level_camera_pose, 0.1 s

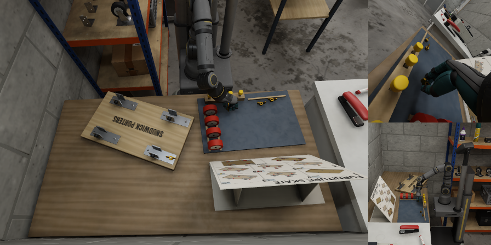R 158 850 490, 0 100 0, 98 0 -21, 6, tips 13 28 104, 21 44 105, 5 49 106. Base. Camera 890, -5 90 44, 100 5 0
R540713373500600500598500479006t500500500i500500500m500500500 B500500500

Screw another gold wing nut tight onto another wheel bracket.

R531699370500600500599500486000t501511497i498495497m500494497
